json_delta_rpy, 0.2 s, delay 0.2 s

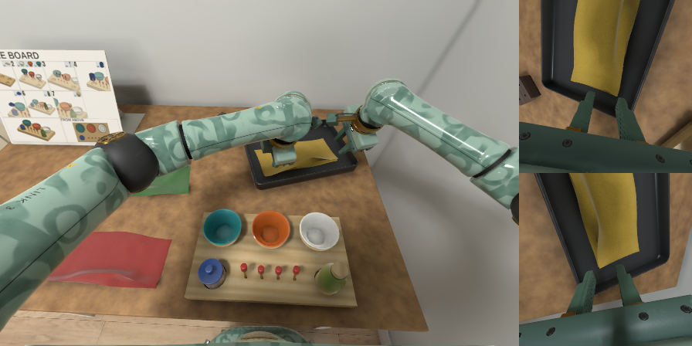R 609 -244 101, 36 9 -93, 90 23 37, 32. L 559 -43 102, 36 9 -93, -90 -21 -37, 32. Base. Head 0 52. Camera 151 -3 543, 62 0 -78, 0 -100 0

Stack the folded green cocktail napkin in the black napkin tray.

{"left": {"position": {"x": 0.2, "y": -0.3, "z": -0.3}}, "base": {"forward": -0.8, "left": 34.8, "turn_left": 0.0}}
